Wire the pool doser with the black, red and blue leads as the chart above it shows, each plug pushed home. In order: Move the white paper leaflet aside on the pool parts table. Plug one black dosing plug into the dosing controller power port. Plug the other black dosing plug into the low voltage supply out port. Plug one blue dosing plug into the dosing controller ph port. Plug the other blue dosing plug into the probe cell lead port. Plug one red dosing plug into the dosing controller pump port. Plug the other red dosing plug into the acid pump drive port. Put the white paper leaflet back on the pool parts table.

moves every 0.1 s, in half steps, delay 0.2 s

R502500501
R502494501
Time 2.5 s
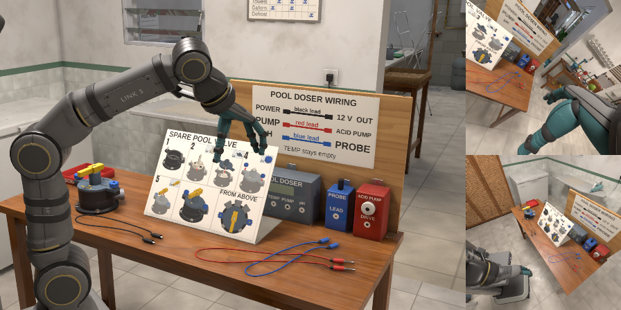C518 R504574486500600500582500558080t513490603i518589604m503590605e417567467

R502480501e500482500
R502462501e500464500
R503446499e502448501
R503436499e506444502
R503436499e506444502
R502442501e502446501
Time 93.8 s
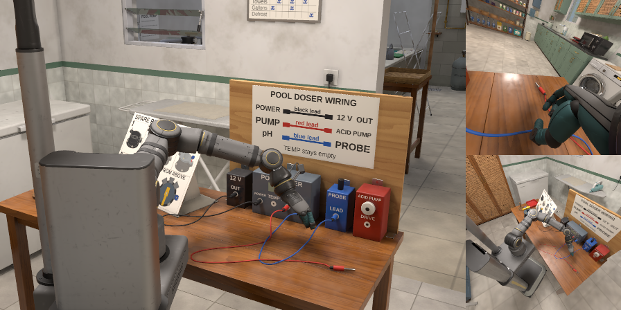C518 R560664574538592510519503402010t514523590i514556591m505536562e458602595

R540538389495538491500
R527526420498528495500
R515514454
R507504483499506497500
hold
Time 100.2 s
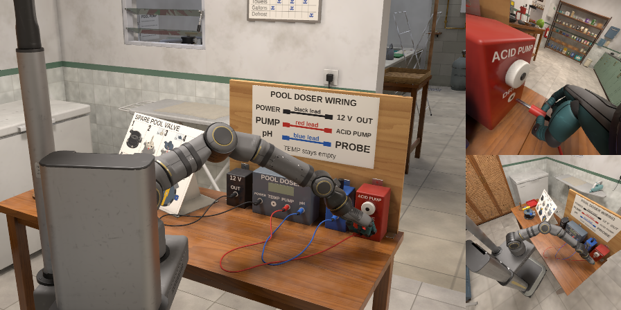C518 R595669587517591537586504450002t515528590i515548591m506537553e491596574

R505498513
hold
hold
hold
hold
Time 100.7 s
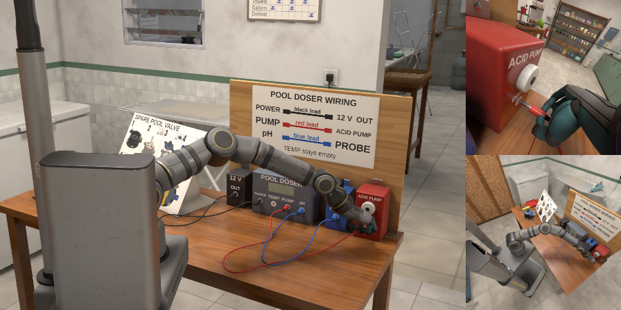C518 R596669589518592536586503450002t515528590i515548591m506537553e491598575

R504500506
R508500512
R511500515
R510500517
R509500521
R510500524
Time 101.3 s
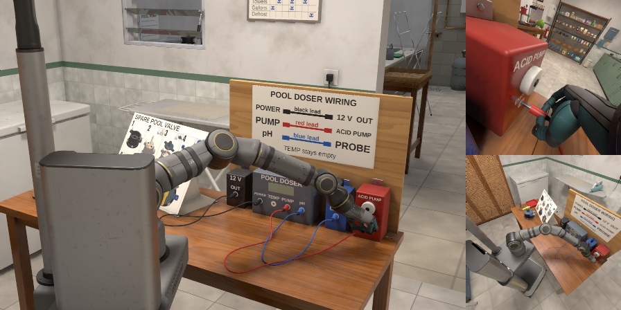C518 R598669591518592536586503450002t514529590i515549591m506537553e492601574

R510502524
R510500524
R513500527
R513500527
R513500527
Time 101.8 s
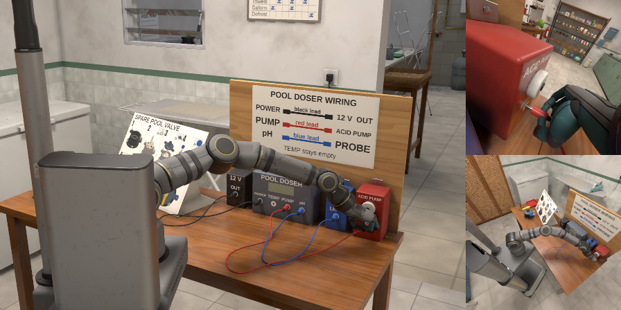C518 R599669593518592536586503449001t511529589i515548591m506537553e493604574

R513500527
hold
hold
R503500512
R500500506
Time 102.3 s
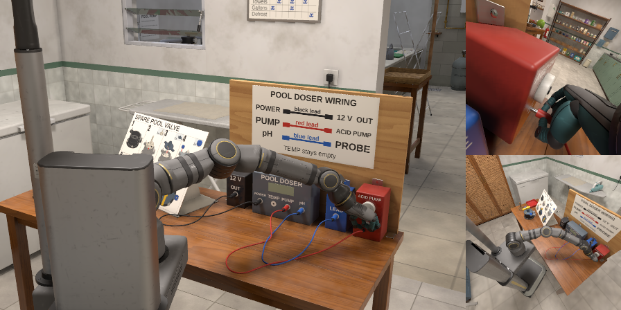C518 R600669595518592535586503449001t510529589i515548591m506537553e494606574

R498500506
hold
hold
hold
hold
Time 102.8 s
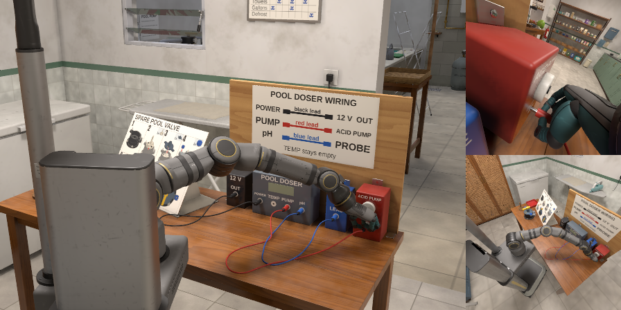C518 R600669594518592536586503449001t511529589i515548591m506537553e493605574

R499500502500500500500
hold
hold
R501500503
R499500502
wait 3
R500498504t503513494i503486492
R501498507t501504498i501496498
R500498504t500499500i500501500
R497500501500502500500t501499500
R492500492500506500500t501498500i500502500
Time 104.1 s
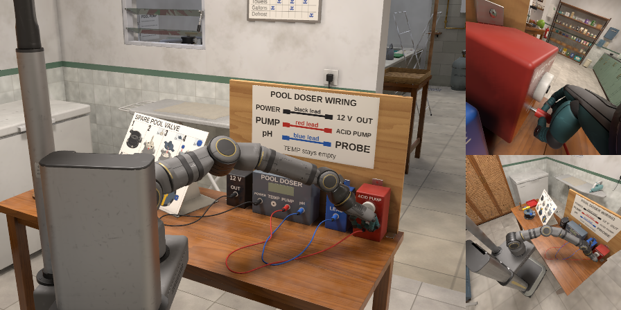C518 R600669594518592536586503449003t511528589i515549591m506537553e493605574

R488500482500510500500t501497500i500502500
R485500474499512502500t500496500i500503499
R483498473499512502500i499503499
R485500479499510502500t500499500i499503500m500499503
R489500485t501500501m500499506
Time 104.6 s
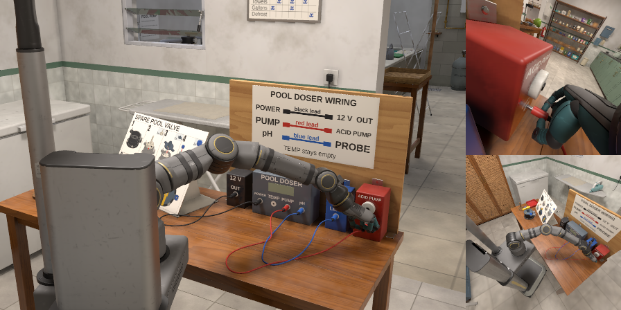C518 R598669592520592535583503445008t512524589i515552591m506537553e491603576

R494500493500504500500t502501501m500499507
Rt502500501
Rm500501504
hold
R500498500m500501502
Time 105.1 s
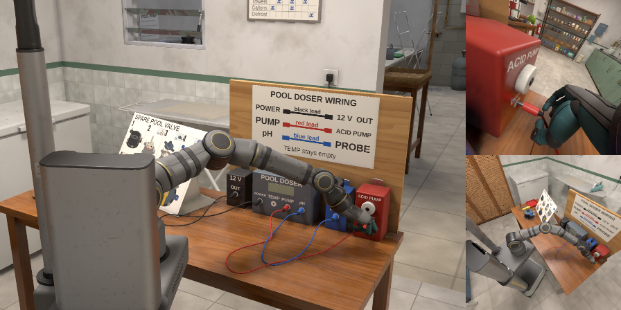C518 R596669589521592534581504441009t514523590i515555591m506536560e490602577

hold
Rt501505500i501495500
R502498501
hold
Ri500495500
Ri500496500
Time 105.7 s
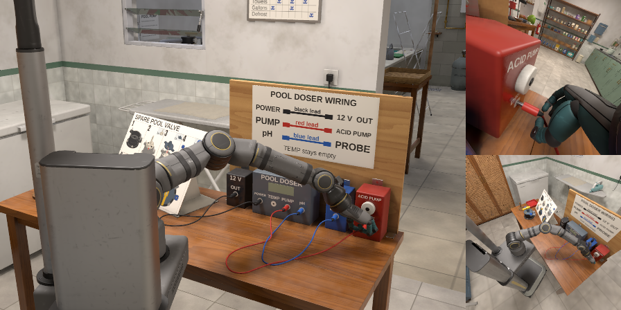C518 R596669589521592534581504441004t515527590i515551591m506537562e490602577

Rt500501500i500495500
Rt500503500i501495500
Rt500504500i500501500
Rt500505500i500501500
hold
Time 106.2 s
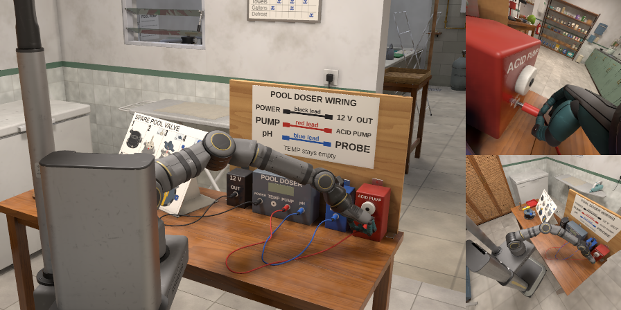C518 R597669589521592534581504441000t515529591i516546592m506537562e490602577

R503500503t500505500
R505500509t500500499i500499499
R508500512t501505497i501494497m500499499
R510500517t502510494i502489494m500500497
R510500522t504514492i503487492
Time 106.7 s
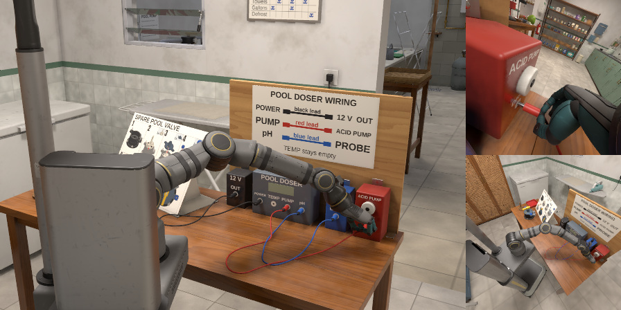C518 R597669590520592534581504441000t513530591i515548592m506537562e490603577

R511500526m500500497
R512498533t504513493m500500497
R513498536
R513498540m500500497
R513498536
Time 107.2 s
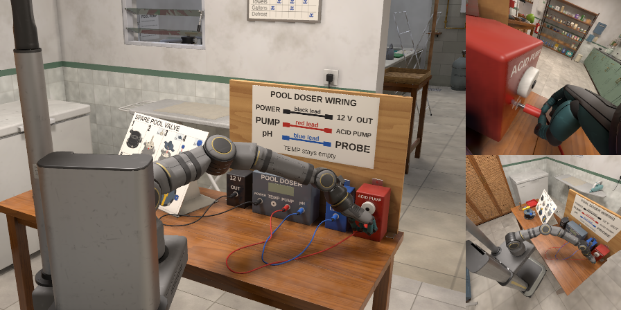C518 R598669591521592533580504440000t510533588i515547592m506537557e491606576

R511500531
Ri503487492m500500498
R505496515
R499498502
R498498495m500501498
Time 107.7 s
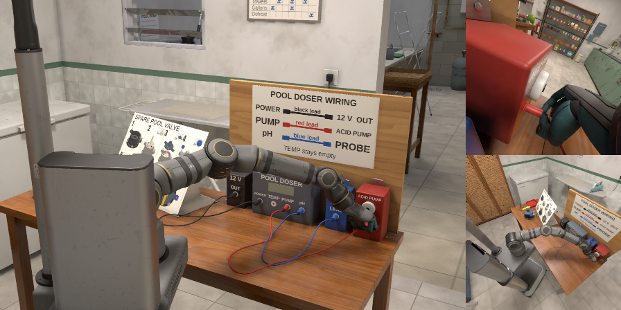C518 R599669593521592534580504440000t511533588i515547592m506537554e492607576

R497498492
R497498492
hold
hold
hold
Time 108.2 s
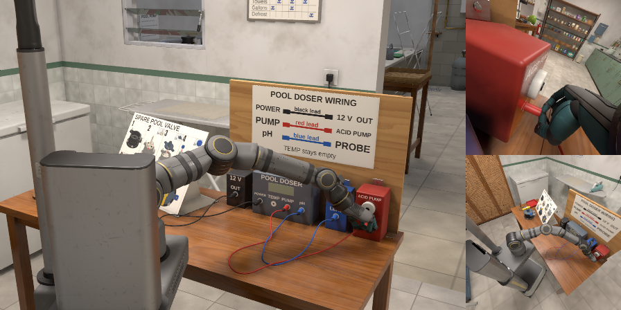C518 R598669592520592534581504441000t513533589i515547592m506538552e491605577

hold
Rt502506497i502494495m500499502
R499496497t501495501i500505498m500498506
Rt500489500i498513499m499500507
Rt499486501i497514500m499500508
Rt499487501
Ri499504501
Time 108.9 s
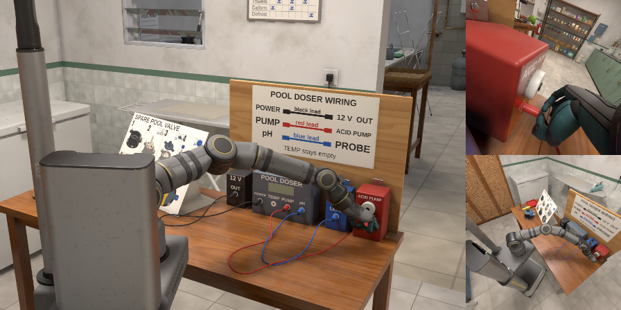C518 R598669592521592534581504441010t514524590i514556591m505537559e491605577

Rt500498500
Rt500501500
hold
R497492497
R491470490503504497500
R481446483511510494500
